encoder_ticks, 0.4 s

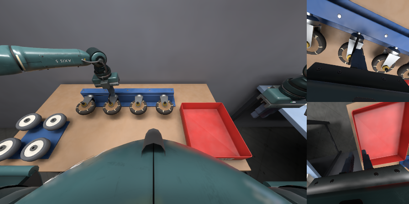R joints 79 93 -77 121 92 -92 27, 330 -420 207, 1 0 -100, -1 100 0, 24. L joints 101 41 -115 90 -81 72 -127, 508 226 142, 0 -1 -100, 14 -99 1, 0. Torso joints 444. Base. Head 0 50. Camera 107 0 548, 64 0 -77, 0 -100 0
2950,3109,1176,3419,3092,1005,2354,24,3195,2518,742,3073,1124,2866,608,0,444,0,0,2048,2049,2616

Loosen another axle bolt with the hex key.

2950,3109,1176,3419,3092,1005,2353,24,3221,2678,726,3215,1069,2876,535,0,444,0,0,2048,2050,2616
